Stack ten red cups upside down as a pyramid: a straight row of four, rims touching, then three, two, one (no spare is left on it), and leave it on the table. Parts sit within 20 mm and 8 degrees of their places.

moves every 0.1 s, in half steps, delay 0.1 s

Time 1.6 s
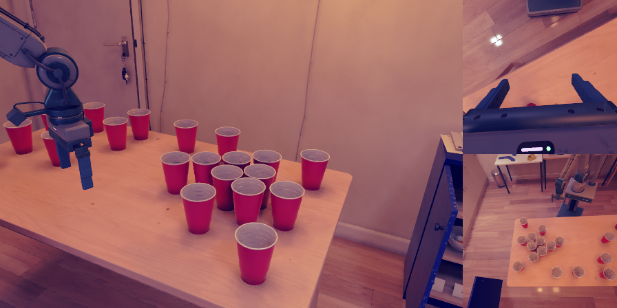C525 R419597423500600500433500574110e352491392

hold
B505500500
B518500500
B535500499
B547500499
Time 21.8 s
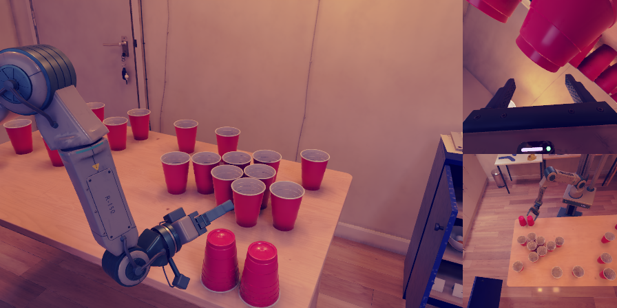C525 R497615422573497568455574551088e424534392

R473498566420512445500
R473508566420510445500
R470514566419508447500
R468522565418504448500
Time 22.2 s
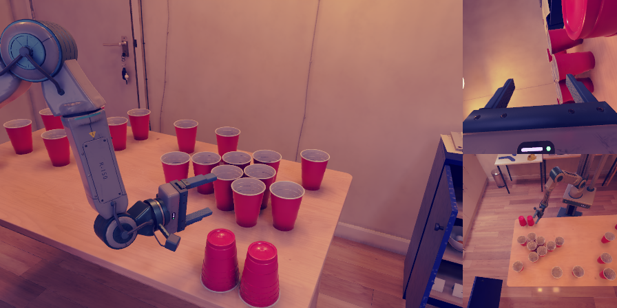C525 R492614436579504561495600501091e420528411

R468524562417502450500
R471530562417500450500
R470532563415496451500
R471536562415494451500
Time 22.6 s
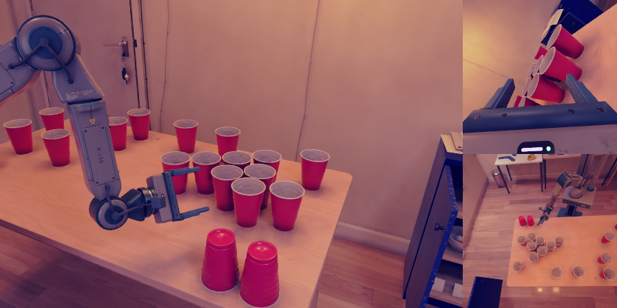C525 R485619449582509556529578444091e414530432

R472540563418494451500
R482548571427492456500
R489552575439492464500e453562599
R502544559461496478500e458558580
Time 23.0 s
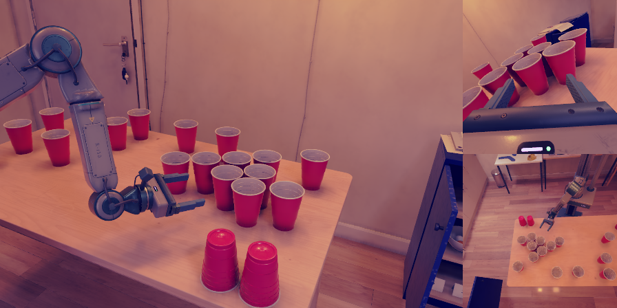C525 R480627463583513554551521416091e405538455

R509530539482498490500e475542547
R508514515
hold
hold
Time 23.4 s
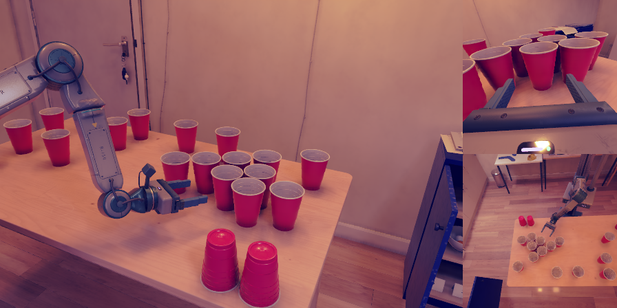C525 R481634472583514553554500416091e400547466

R522504514
R548512530
R566518540500502500500
R568520540
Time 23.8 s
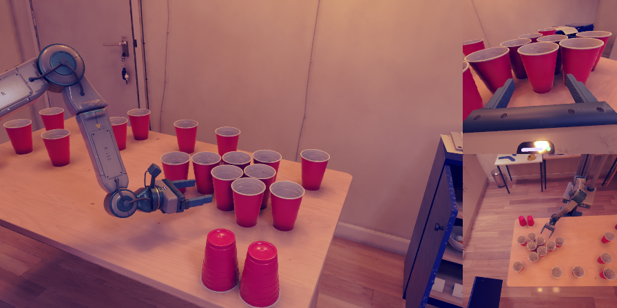C525 R486635475583514553554500416091e401549466

R566518540e522532493
R560516538
R546512529
R532508522
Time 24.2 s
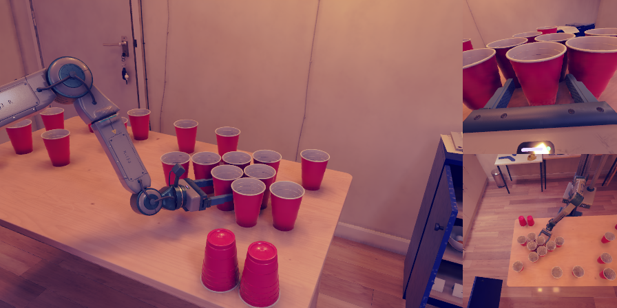C525 R499639484584514553553500415091e405556465

R519506511
R510502506500500500481
hold
hold
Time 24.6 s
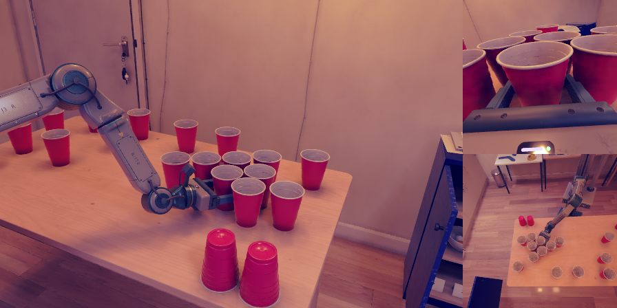C525 R504640487584514553553500415077e406559465

hold
R498498499
R495486496
R488470492503498500500
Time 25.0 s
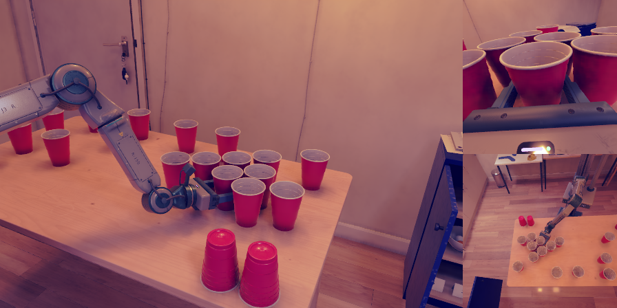C525 R504640487584514553553500415074e406559465

R474450481513498506500
R462438468530496515500
R456440460550494527500e518424442
R455454454568492540500
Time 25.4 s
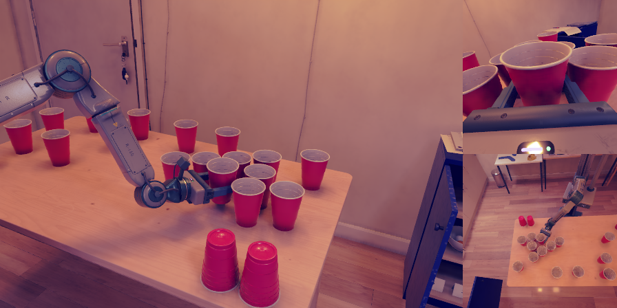C525 R499631483582512555554511417073e405549462

R459464449578490548500
R462470449579490552500
R467476446580490555500
R470480443577488558500
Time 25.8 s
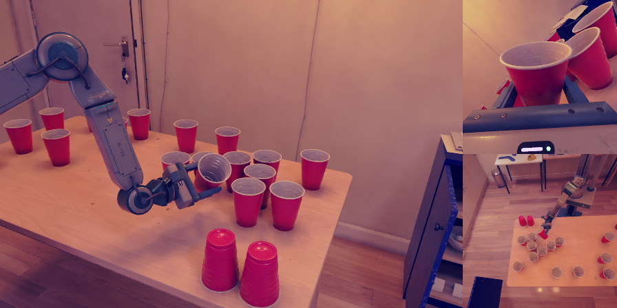C525 R490623473576506564545566440073e412538446

R473484440576488559500
R477486438573488559500
R481490436572486561500
R482492435572486564500
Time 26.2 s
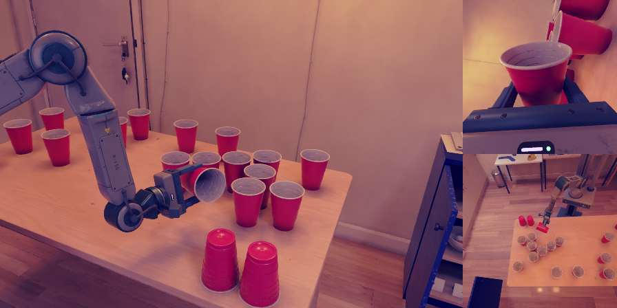C525 R484619461570499571512599489073e420535428

R483496433569486567500
R485498435568486566500
R486502433565484566500
R488508434565484566500
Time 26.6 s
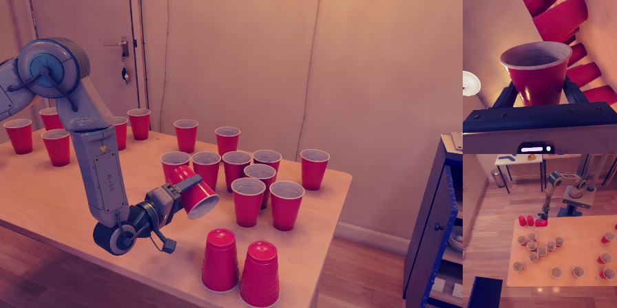C525 R481618447565493576465586537073e425536409

R491514434565484569500
R492522435562484569500
R492538435555484562500
R494550439545488552500
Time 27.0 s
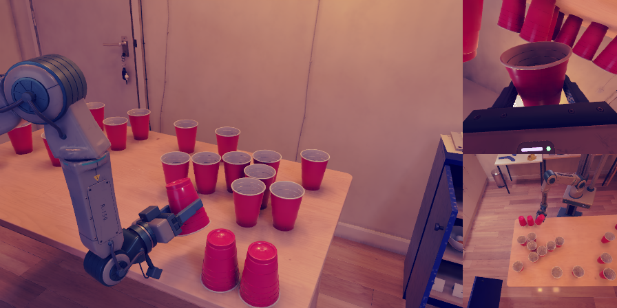C525 R478621434561488578428534561073e428541391

R497552458528492532500
R500542479511496515500
R501524493
hold
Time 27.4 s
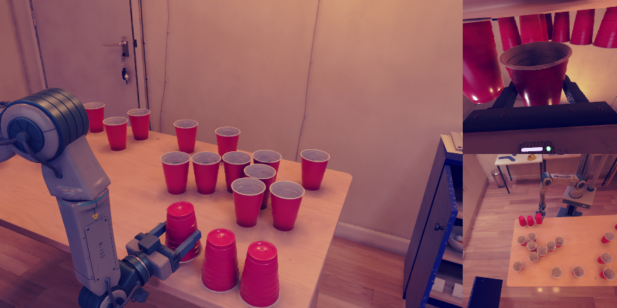C525 R478631424559486579420500560073e431552382

R498500499500500500500
hold
R500502500
R502512501
R503524500
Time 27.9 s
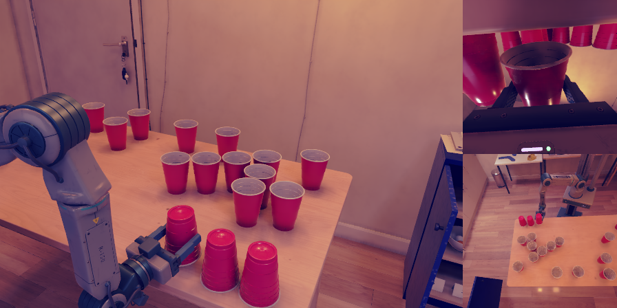C525 R477632424559486579420500560073e431553381

R503530497
R504528495
R503520497
R503514497
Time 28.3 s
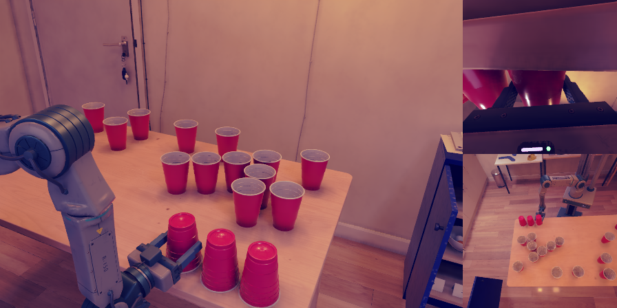C525 R478637424559486579420500560073e433558381

R501508498
R501504498500500500512
hold
hold
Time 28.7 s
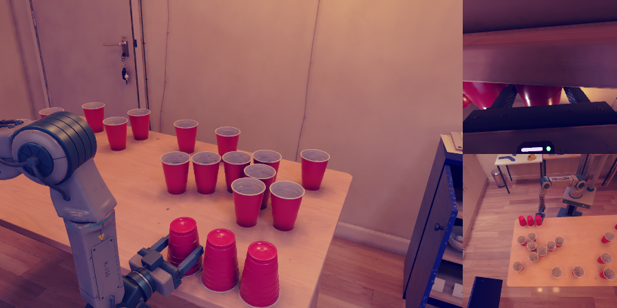C525 R479639423559486579420500560085e433560380

hold
R500498500
R497486497
R494468495
R492446494498504499500
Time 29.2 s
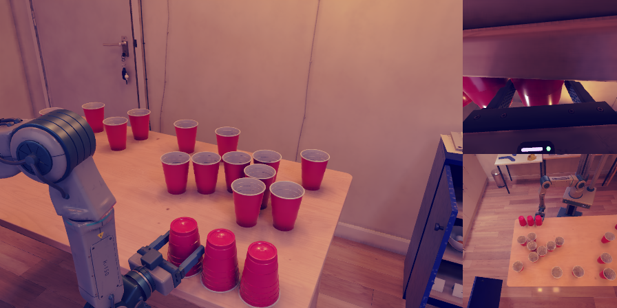C525 R478638423559486579420500560085e433559380

R491430498492508494500
R495422506478516479500
R500422516465524465504
R503430521451528453500
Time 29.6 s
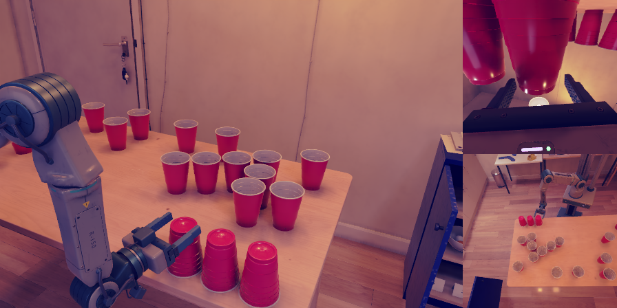C525 R477623423565488575426515566086e429545382

R503438524440530447506
R506444526435530444500
R507448529432528447507
R506452534429526450500
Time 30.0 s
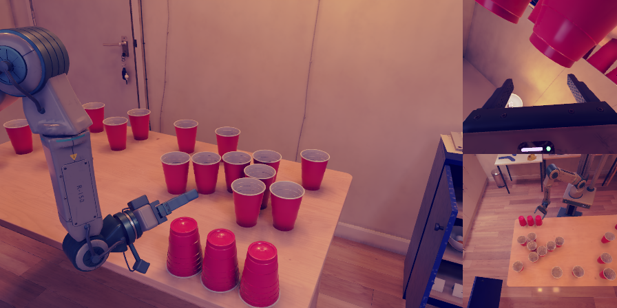C525 R478610428576492565456567560102e422529394

R506456536427526453506
R508462543425526455500
R511468549424526459500
R514480551423524464500
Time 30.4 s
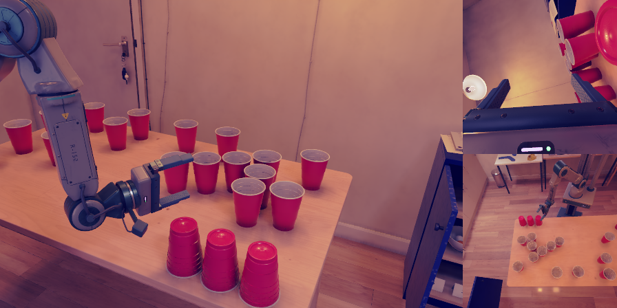C525 R480601436585497553492598519108e413518410

R516492553421522467500
R520506551418522470500
R522518551418520472500
R524530549417520477500
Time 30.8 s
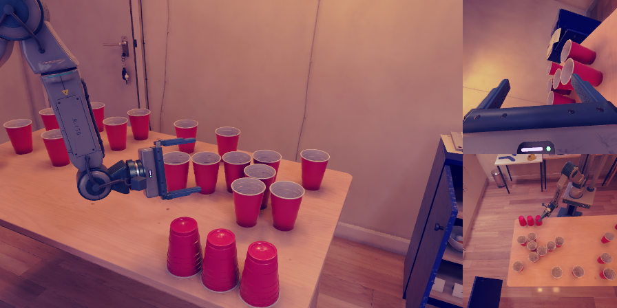C525 R483600447592503539514591461108e404514427

R525536545415520480500
R524542539411518484500
R527548536411514487500e477544583
R534562534414512490500e480566591
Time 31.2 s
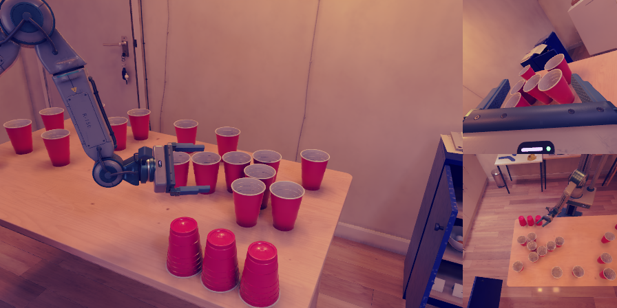C525 R489608456597510523516548413108e398520446

R541572532421510493500e468594612
R538564527447504497500e467596601
R528544519474500499500e478574566
R517524504490500499500
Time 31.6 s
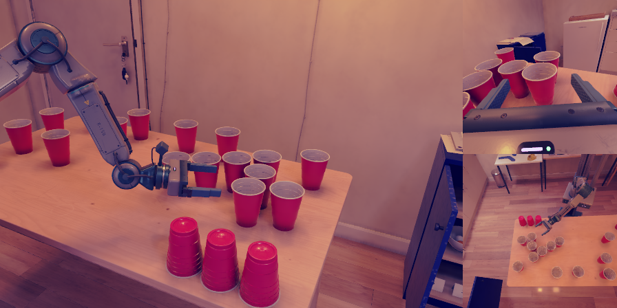C525 R496620462598514513513502401108e392537466

R507510501
hold
hold
hold
R523518504e501536517
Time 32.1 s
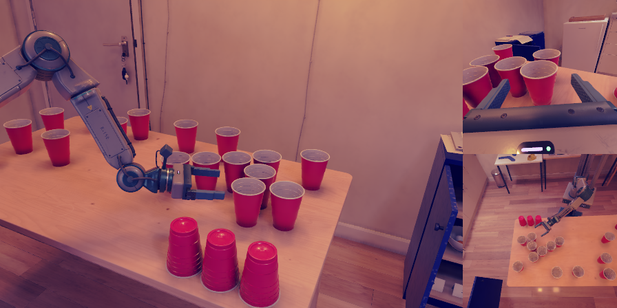C525 R498622463598514513513500401108e391542469

R546536508e502572531
R561550512500500500500e514588527
R565550510
R563550509
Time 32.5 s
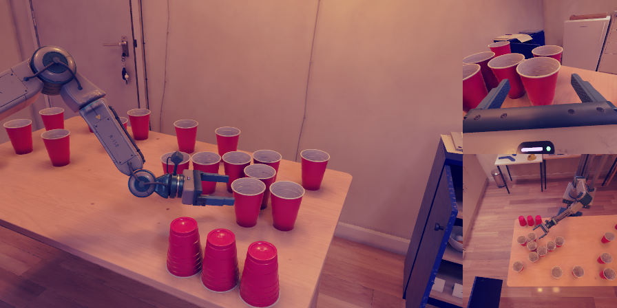C525 R506629464598514513513500401108e393554474

R559548508e531570495
R544536506e514562502
R530526502500500500490e509550502
R517514501e506526500
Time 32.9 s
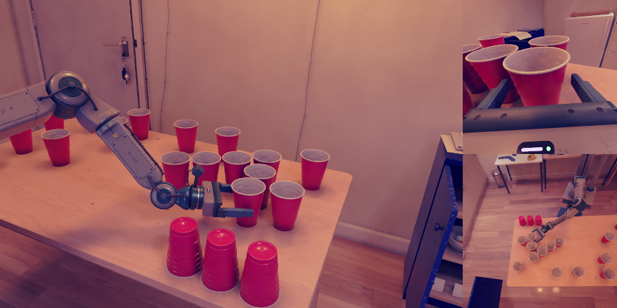C525 R518638466598514513513500401108e399568473

R510508501500500500464
hold
hold
hold
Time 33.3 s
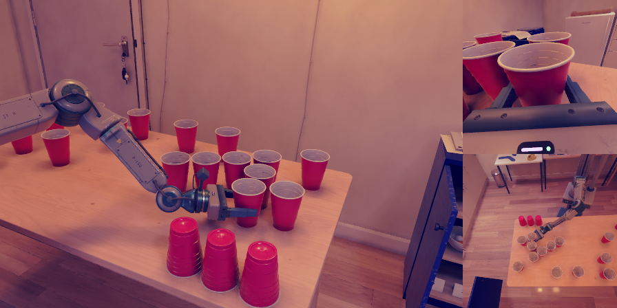C525 R520640466598514513513500401076e400572473

R500500500
R493488499
R481468497504500501500
R456440496520498501500
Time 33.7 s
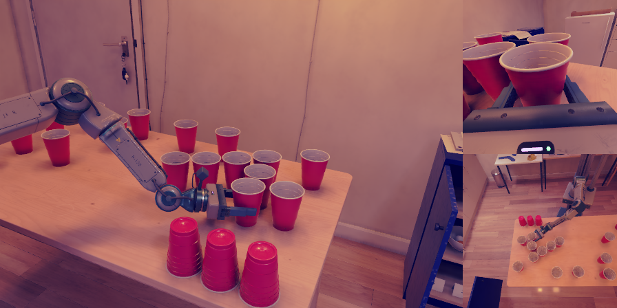C525 R519638466598514513513500401074e399571473

R431426494537494503500
R420432492563490506500e494384466
R421446493585486512500
R429456494594484517500
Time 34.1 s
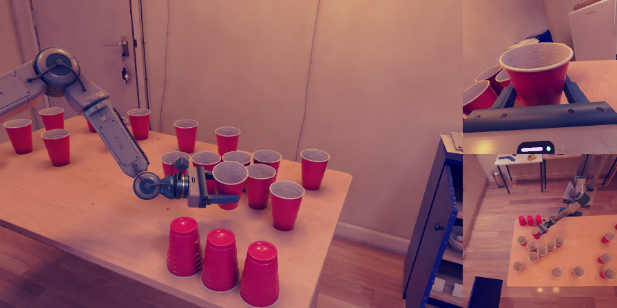C525 R505625465597511522517534407073e396552471

R429464497594482522500
R429468494593480527500
R430470490592478531500
R429474487589476534500e538458422
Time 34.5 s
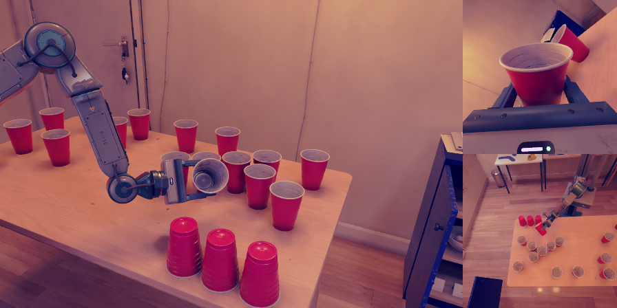C525 R490618463592506540515586452073e401536458

R428478486587474537500e540468419
R429484479583470542500e543482421
R431490473582468546500
R436498467578466551500
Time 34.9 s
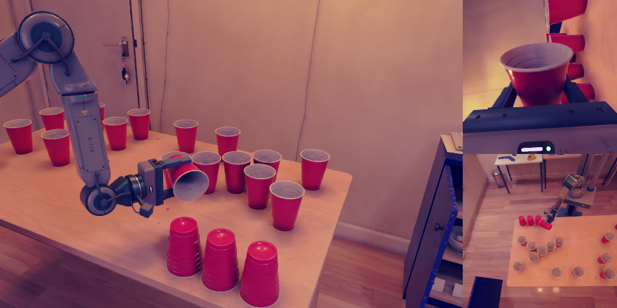C525 R475613460581500558491599512073e408528442

R442506461574464552500
R447512455570462557500
R452518451567460560500e556532385
R460526448562458563500e557536338
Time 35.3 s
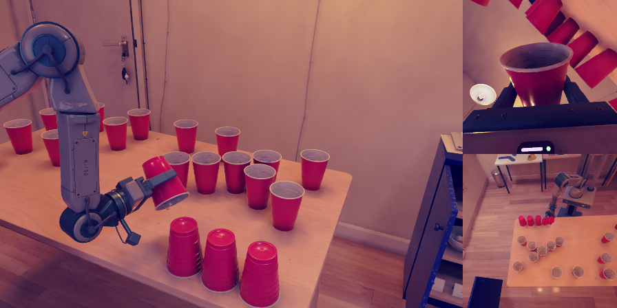C525 R462615452565494575448569550073e418531426

R470532443558458565500e546544316
R474548438550460564500e534562327
R478564439542464559500e527578370
R488562453524476539500e520572425
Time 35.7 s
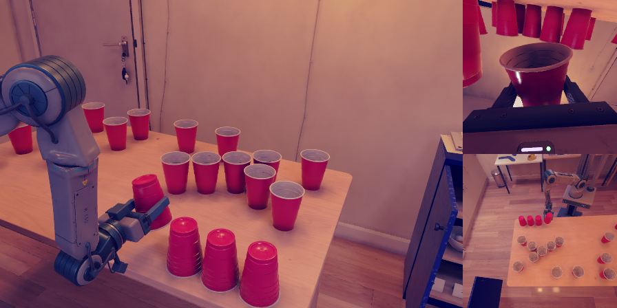C525 R456623440547487587414515548073e428540392

R495550472511488518500e514556456
R499528489503496505500e506530474
hold
hold
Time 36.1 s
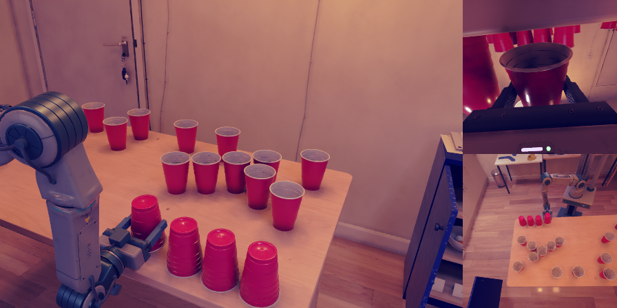C525 R455632435541486590409500542073e431552380

hold
R501514498
R504528498
R504534498
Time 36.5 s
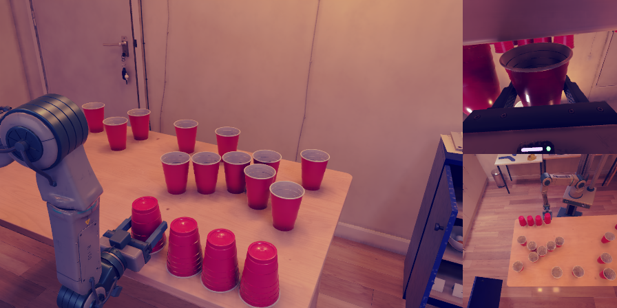C525 R455634435541486590409500542073e431553380

R505528497
R503520497
R504514498
R501510498
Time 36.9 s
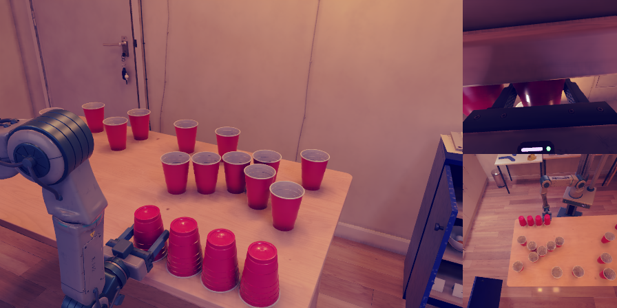C525 R456639434541486590409500542073e433559379

R501506498500502500512
hold
hold
hold
R500496500
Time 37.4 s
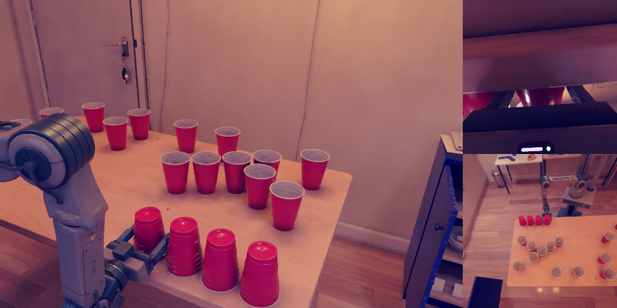C525 R456640434542486590409500542085e433561379

R498484496
R497468495
R497446497497502500500
R499430504494504498500
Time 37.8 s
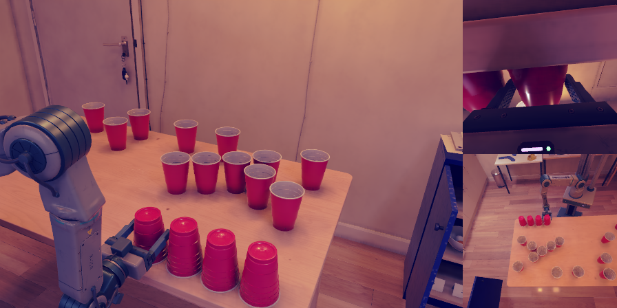C525 R456636433542486590410500543085e432557378

R500420518483510486500
R501420533472516471506
R501428543461520451500
R501438545450522436511
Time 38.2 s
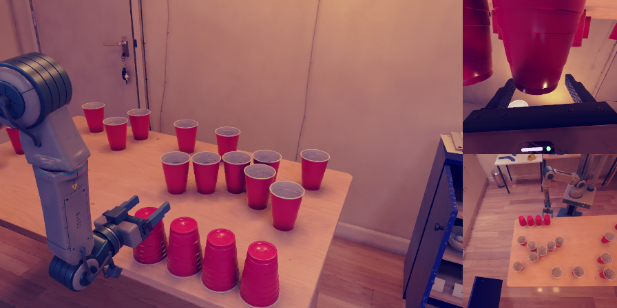C525 R456619438549493587415520549091e426538383

R498448548445520429500
R494454550443516431507
R494464553442514432500
R494468556439512432505
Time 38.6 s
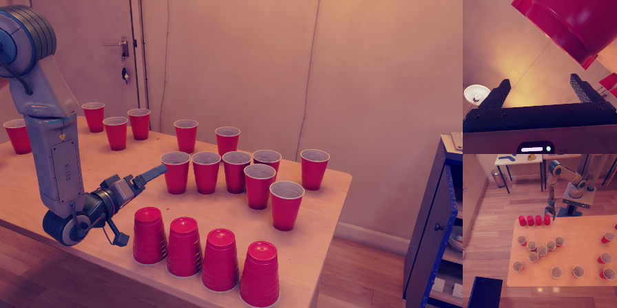C525 R456609448558500581446575539105e417522396

R491474560438512434500
R486480562438510434500
R487490565437508436500
R487496565434508436500
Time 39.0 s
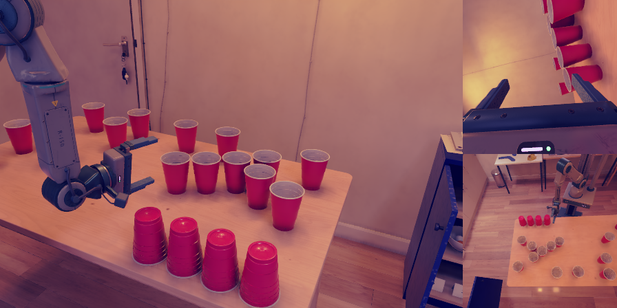C525 R453604461565506576491600500110e408513412

R485504564433508437500
R484512562433506440500
R482520561432504442500
R481526560430504440500
